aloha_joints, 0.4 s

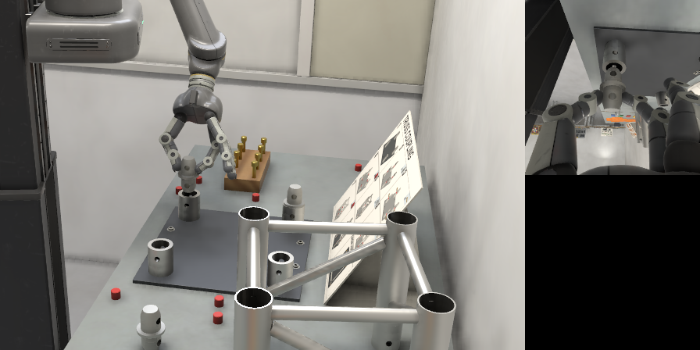R joints -80 72 -36 131 40 36 9, 263 35 140, -16 -59 -79, 97 -26 -1, 27, tips 0 -26 175, 30 95 177, 0 24 177, -30 95 177. Torso joints 983. Base. Camera 237 -1446 775, 12 91 -41, 99 -11 4
[-1.402, 1.262, -0.629, 2.294, 0.695, 0.620, 0.152, 0.18, 0.000, -0.026, 0.175, 0.030, 0.095, 0.177, 0.000, 0.024, 0.177, -0.030, 0.095, 0.177, 0.983, 0.000, 0.000, 0.000]

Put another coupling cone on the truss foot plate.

[-1.368, 1.308, -0.597, 2.252, 0.722, 0.603, 0.159, 0.08, 0.000, -0.003, 0.166, 0.030, 0.094, 0.177, 0.000, -0.011, 0.161, -0.030, 0.094, 0.177, 0.983, 0.000, 0.000, 0.000]
